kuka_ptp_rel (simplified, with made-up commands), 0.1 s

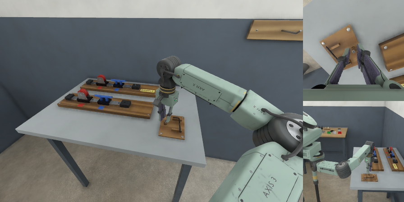R joints 38 103 -75 106 -73 101 -92, 666 136 61, 0 -1 -100, 27 96 -1, 19. Torso joints 581. Base. Camera 237 33 467, 75 31 -58, 38 -93 0

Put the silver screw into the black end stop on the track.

PTP_REL {A1 -0.02, A2 -0.27, A3 -0.35, A4 0.23, A5 -0.34, A6 -0.29, A7 0.11}
